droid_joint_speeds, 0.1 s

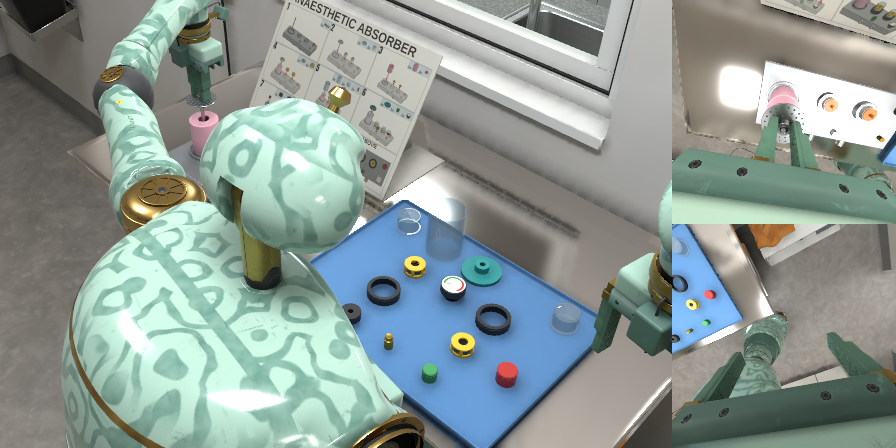R joints 141 61 -96 118 -109 141 -170, 331 -279 361, 0 0 -100, -5 -100 0, 110. L joints 93 80 -73 46 123 -124 17, 353 733 177, 0 0 -100, 16 -99 0, 17. Torso joints 356. Base. Camera -208 -497 993, 44 61 -66, 81 -58 0

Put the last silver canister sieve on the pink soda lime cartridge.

[0.00, 0.00, 0.00, 0.00, 0.00, 0.00, 0.00, 0.00, -0.32, 0.07, -0.07, 0.10, -0.01, 0.45, -0.20, 0.93, 0.000, 0.000, 0.000, 0.00]
